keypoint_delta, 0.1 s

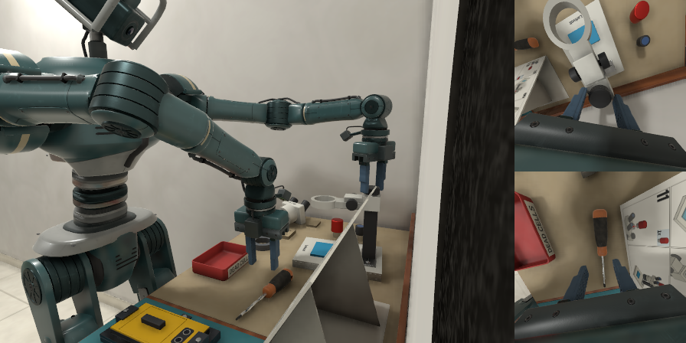R 8 324 645, 3 100 7, 88 1 -48, 45. L 302 196 799, -1 100 0, 87 1 50, 48. Base. Camera 418, 0 18 98, 100 2 0

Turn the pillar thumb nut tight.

R500500500 L500499500500501501502501499
